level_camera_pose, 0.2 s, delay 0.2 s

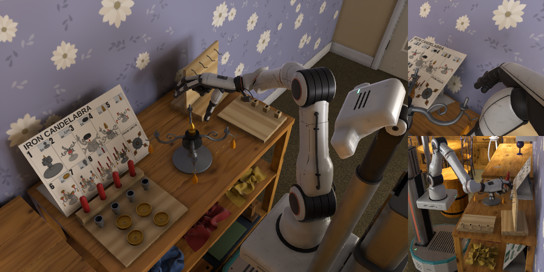R -33 1000 1136, -62 77 -13, -77 -56 31, 134, tips 22 -13 176, 33 141 178, 9 143 178, -14 57 94, -30 55 85. Base. Camera 1154, 1 72 69, 100 -1 0
R492750534438577487423444531134t500500500i500500500m500500500r500500500l500500500 B500500500

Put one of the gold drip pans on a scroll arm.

R489733527448585491421456542102t500513501i500478500m500481499
